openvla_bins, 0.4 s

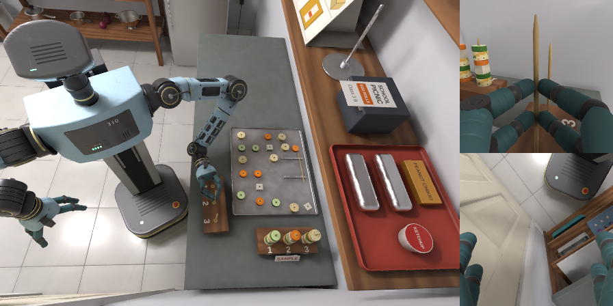R -505 203 704, -8 48 87, 59 -69 43, 112, tips 19 -66 131, 19 66 131, -19 66 131, -19 -66 131. L -61 170 942, 37 83 -42, -92 29 -25, 1, tips 19 8 131, 19 -9 131, -19 -8 131, -19 9 131. Base. Camera 1027, 8 -48 -87

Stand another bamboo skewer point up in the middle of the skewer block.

128 128 128 128 128 128 255 128 128 128 128 128 128 128 128 128 128 128 128 127 130 134 128 128 128 0 128 128 128 128 128 128 128 128 128 128 128 128 128 128 128
